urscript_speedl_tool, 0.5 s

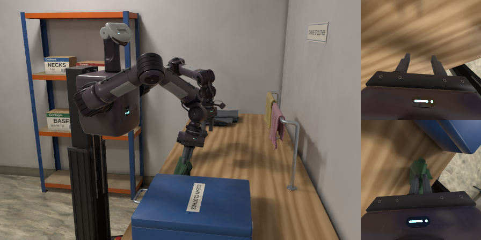R 21 536 1320, -25 96 -14, -83 -28 -48, 8. L 142 509 1681, 0 100 0, -65 0 -76, 54. Base. Camera 674, 0 26 97, 100 0 0

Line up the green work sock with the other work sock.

speedl(in_tool([0.031, -0.070, 0.039, -0.03, -0.02, 0.04]), a=5) # right
rq_move(236) # right
speedl(in_tool([0.000, 0.000, 0.000, 0.00, 0.00, 0.00]), a=5) # left
rq_move(130) # left
set_base([0.000, 0.000, 0.000])
